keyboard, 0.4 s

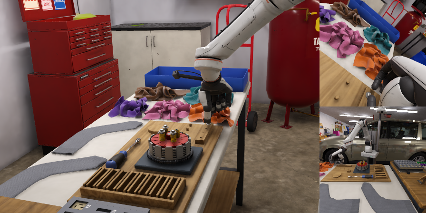R 167 465 1257, 1 100 1, 29 -1 96, 6, tips 24 47 154, 26 86 157, 9 62 105, -14 57 94, -31 55 84. Base. Camera 506, -1 30 95, 100 4 0

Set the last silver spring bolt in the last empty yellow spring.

> a1 f15
